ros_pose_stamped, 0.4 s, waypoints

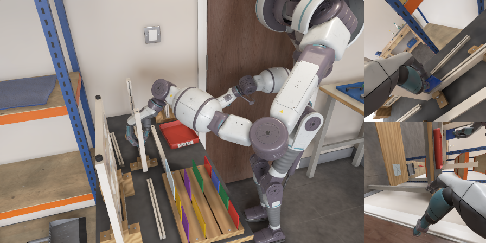R 300 -269 -20, 37 -63 -69, 86 52 -1, 119, tips 21 -14 152, 30 130 154, 6 130 154. L 722 156 100, 2 15 -99, -100 -5 -3, 0, tips 23 -50 153, 31 -69 152, 5 -68 154. Base. Camera 643 1110 774, -9 -85 -53, -99 13 -4
right_pose: {position: {x: 0.2996, y: -0.2688, z: -0.0197}, orientation: {x: 0.449, y: 0.801, z: -0.200, w: 0.342}}
right_gripper: {position: 0.1190}
right_thumb: {thumb_x: 0.0214, thumb_y: -0.0137, thumb_z: 0.1519}
right_index: {index_x: 0.0299, index_y: 0.1297, index_z: 0.1536}
right_middle: {middle_x: 0.0058, middle_y: 0.1303, middle_z: 0.1545}
left_pose: {position: {x: 0.7221, y: 0.1560, z: 0.1003}, orientation: {x: -0.722, y: 0.688, z: 0.045, w: 0.063}}
left_gripper: {position: 0.0000}
left_thumb: {thumb_x: 0.0228, thumb_y: -0.0503, thumb_z: 0.1526}
left_index: {index_x: 0.0308, index_y: -0.0693, index_z: 0.1516}
left_middle: {middle_x: 0.0050, middle_y: -0.0677, middle_z: 0.1544}
base: {forward: 0.0000, left: 0.0000, turn_left: 0.000}

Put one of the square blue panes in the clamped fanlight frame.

right_pose: {position: {x: 0.2994, y: -0.2687, z: -0.0197}, orientation: {x: 0.449, y: 0.801, z: -0.200, w: 0.342}}
right_thumb: {thumb_x: 0.0212, thumb_y: -0.0135, thumb_z: 0.1519}
right_index: {index_x: 0.0300, index_y: 0.1295, index_z: 0.1536}
right_middle: {middle_x: 0.0057, middle_y: 0.1302, middle_z: 0.1545}
left_pose: {position: {x: 0.7215, y: 0.1611, z: 0.0987}, orientation: {x: -0.721, y: 0.687, z: 0.054, w: 0.070}}
left_thumb: {thumb_x: 0.0257, thumb_y: -0.0739, thumb_z: 0.1426}
left_index: {index_x: 0.0297, index_y: -0.0551, index_z: 0.1455}
left_middle: {middle_x: 0.0061, middle_y: -0.0582, middle_z: 0.1494}
base: {forward: -0.0001, left: 0.0001, turn_left: 0.000}
